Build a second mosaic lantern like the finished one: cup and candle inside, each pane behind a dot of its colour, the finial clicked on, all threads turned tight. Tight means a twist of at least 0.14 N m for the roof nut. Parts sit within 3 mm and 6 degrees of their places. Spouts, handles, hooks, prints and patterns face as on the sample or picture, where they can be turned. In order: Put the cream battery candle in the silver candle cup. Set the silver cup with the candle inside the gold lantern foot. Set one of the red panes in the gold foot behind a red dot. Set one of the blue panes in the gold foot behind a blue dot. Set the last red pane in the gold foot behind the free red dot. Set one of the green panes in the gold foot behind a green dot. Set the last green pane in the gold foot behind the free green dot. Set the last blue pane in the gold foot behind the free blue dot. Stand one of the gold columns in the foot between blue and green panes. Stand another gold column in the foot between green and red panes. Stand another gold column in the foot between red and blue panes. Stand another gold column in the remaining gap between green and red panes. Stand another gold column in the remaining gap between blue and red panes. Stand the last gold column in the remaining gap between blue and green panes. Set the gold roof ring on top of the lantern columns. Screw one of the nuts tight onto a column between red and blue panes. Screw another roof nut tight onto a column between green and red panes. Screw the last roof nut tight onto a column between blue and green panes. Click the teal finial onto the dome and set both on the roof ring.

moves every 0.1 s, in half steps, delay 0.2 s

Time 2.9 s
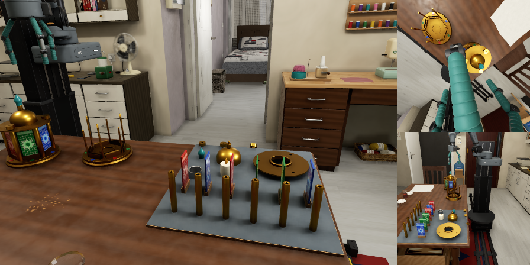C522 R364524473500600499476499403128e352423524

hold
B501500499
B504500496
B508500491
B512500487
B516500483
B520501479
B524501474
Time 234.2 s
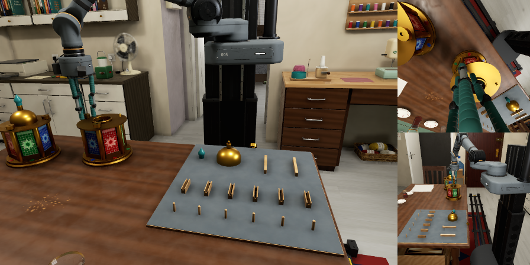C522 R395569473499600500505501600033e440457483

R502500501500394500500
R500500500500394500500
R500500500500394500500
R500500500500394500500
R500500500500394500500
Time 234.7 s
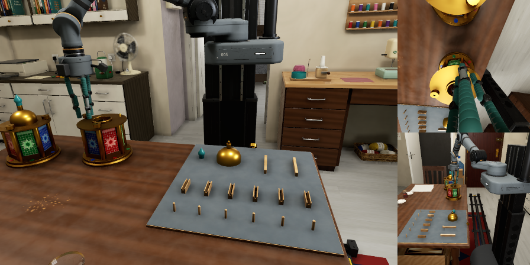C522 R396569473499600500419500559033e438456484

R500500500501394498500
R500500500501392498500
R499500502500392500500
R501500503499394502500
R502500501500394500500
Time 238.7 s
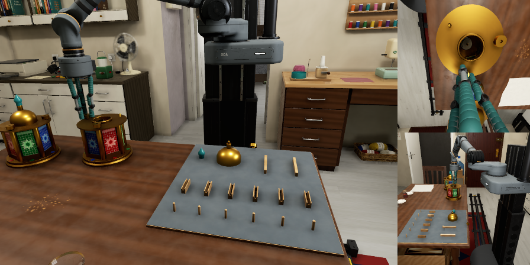C522 R395570473499600501540501408025e446464480

R503500499500526500500
hold
hold
R503500499500498500510
R503500499500490500508
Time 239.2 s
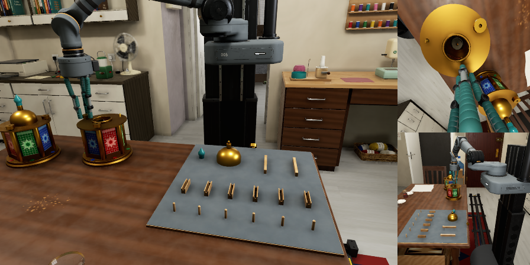C522 R395570473499600501511501401025e446465480

R501500498500452500500
R498500499500410500500
R497500501500390500500
R500500500500390500500
R500500500500388500500
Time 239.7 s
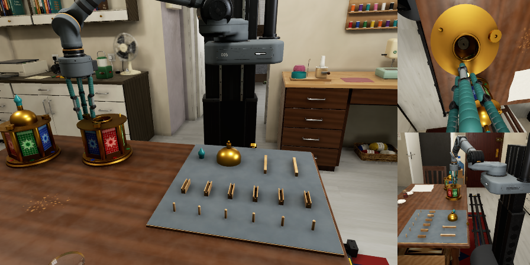C522 R395570473499600501561501421033e445463480

R500500500500388500500
R499498502500388500500
R500500500500388500500
R500500500498388499500
R500500500498390499500
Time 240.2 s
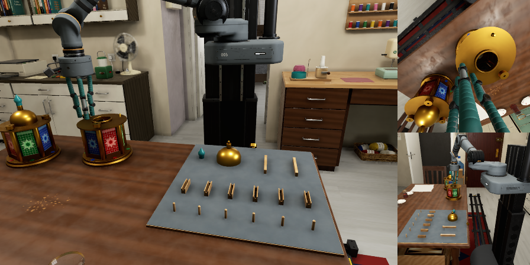C522 R395570473498600500599502514033e443460481

R500500500500388500500
R500500500500388500500
R500500500500388500500
R500500500500388500500
R500500500500388500500
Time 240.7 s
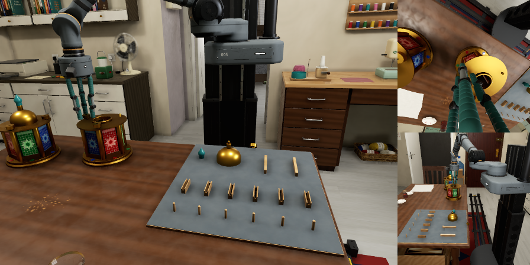C522 R395570473499600500539501592033e441458482

R502500501500388500500
R500500500500388500500
R500500500500388500500
R500500500500388500500
R500500500500388500500
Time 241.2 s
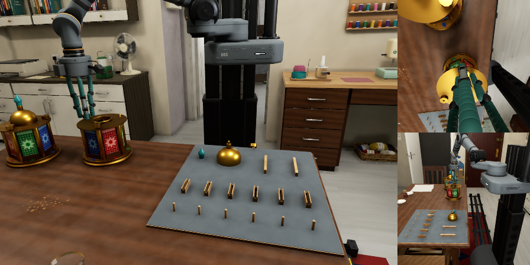C522 R395570473499600500440500580033e439456484

R500500500500390500500
R500500500501388498500
R502500501501388498500
R502500501500388500500
R499500502500388500500
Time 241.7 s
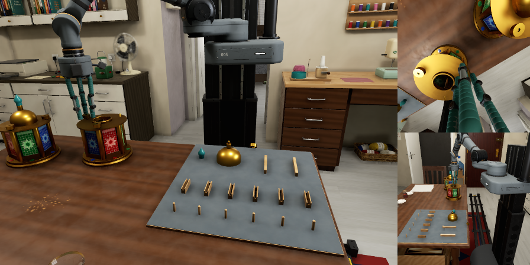C522 R395570473500600500401500488033e437455485

R499500502500390500500
R500500500500388500500
R500500500500396500500
R500500500500434500500
R500500500500476500485
